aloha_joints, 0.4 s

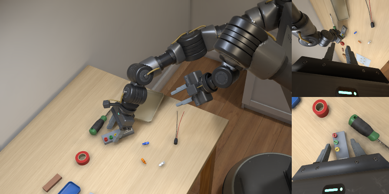R joints 72 -1 -70 36 -48 -28 -97, 772 -24 30, 52 21 -83, 36 -93 0, 64. L joints 129 -10 -122 127 -61 -33 -100, 509 -5 230, 74 -18 -65, -32 76 -57, 34. Torso joints 706. Camera 571 835 1172, 4 -67 -74, -100 3 -8
[2.255, -0.173, -2.137, 2.213, -1.066, -0.571, -1.743, 0.31, 1.254, -0.018, -1.214, 0.628, -0.837, -0.495, -1.691, 0.58, 0.706]

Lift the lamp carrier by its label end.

[2.254, -0.173, -2.137, 2.213, -1.065, -0.571, -1.743, 0.31, 1.242, -0.037, -1.231, 0.584, -0.798, -0.476, -1.720, 0.58, 0.706]
